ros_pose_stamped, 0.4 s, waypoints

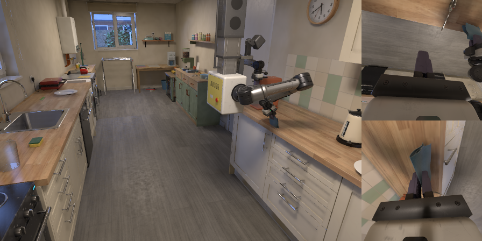R 393 -88 86, 55 -1 -84, -84 0 -55, 7. L 389 184 291, 0 0 -100, 0 -100 0, 0. Base. Camera -781 -1555 723, 25 90 -36, 96 -27 0
right_pose: {position: {x: 0.3934, y: -0.0876, z: 0.0857}, orientation: {x: -0.676, y: 0.679, z: -0.205, w: 0.198}}
right_gripper: {position: 0.0072}
left_pose: {position: {x: 0.3888, y: 0.1845, z: 0.2909}, orientation: {x: 1.000, y: 0.001, z: -0.001, w: 0.001}}
left_gripper: {position: 0.0000}
base: {forward: 0.0000, left: 0.0000, turn_left: 0.000}

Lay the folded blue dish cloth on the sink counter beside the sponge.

right_pose: {position: {x: 0.3855, y: -0.1754, z: 0.1532}, orientation: {x: -0.707, y: 0.707, z: -0.026, w: 0.024}}
right_gripper: {position: 0.0061}
left_pose: {position: {x: 0.3891, y: 0.1844, z: 0.2911}, orientation: {x: 1.000, y: 0.001, z: -0.001, w: 0.000}}
left_gripper: {position: 0.0004}
base: {forward: 0.0000, left: -0.0001, turn_left: 0.000}
